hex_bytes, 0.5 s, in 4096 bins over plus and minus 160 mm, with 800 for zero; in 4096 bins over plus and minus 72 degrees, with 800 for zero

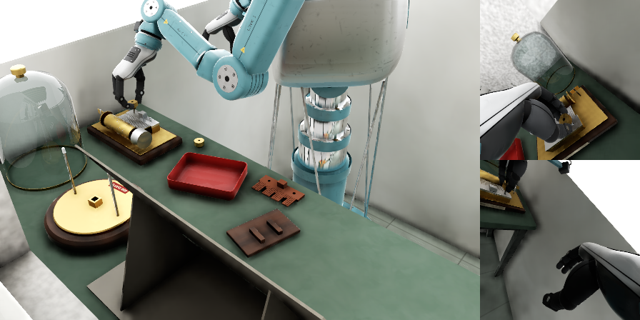R -66 522 1275, 0 100 0, -98 0 22, 55, tips 15 12 124, 21 82 126, 4 82 125. L -272 535 1028, 0 100 0, 63 0 78, 16, tips 16 -31 124, 23 -63 125, 6 -60 125. Base. Camera 617, -1 57 82, 100 1 0

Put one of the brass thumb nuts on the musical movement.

8008008008008008006CB8008008008008008008008008008007FF8418037FD7F1FD27EC800801800800800800800800800800800
